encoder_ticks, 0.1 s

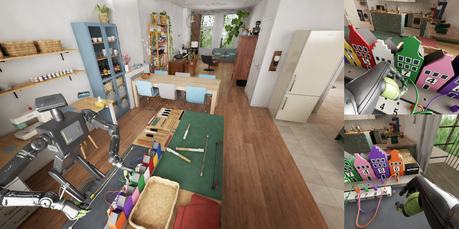R joints 35 78 -53 104 58 -27 75, 517 -358 116, 27 56 -79, 90 -43 0, 10, tips 15 29 124, 15 64 126, 6 44 74, -10 40 66, -22 40 59. L joints 72 -1 -92 57 26 -56 129, 664 -101 94, 34 -52 -78, -82 -57 2, 1, tips 17 -35 124, 17 -57 126, 7 -45 62, -10 -43 56, -22 -42 50. Torso joints 437. Base. Camera 1186 -653 1077, -27 82 -51, 95 31 -2
2451,2938,1447,3230,2712,1745,2898,10,15,29,124,15,64,126,6,44,74,-10,40,66,-22,40,59,2870,2035,1005,2699,2344,1415,3511,1,17,-35,124,17,-57,126,7,-45,62,-10,-43,56,-22,-42,50,437,0,0,2048

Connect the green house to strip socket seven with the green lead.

2451,2937,1447,3230,2711,1744,2899,11,15,28,124,15,64,126,6,43,74,-10,40,65,-22,40,59,2851,2026,1002,2674,2323,1434,3519,0,19,-48,119,18,-43,120,7,-45,63,-10,-43,56,-21,-42,50,437,0,0,2048
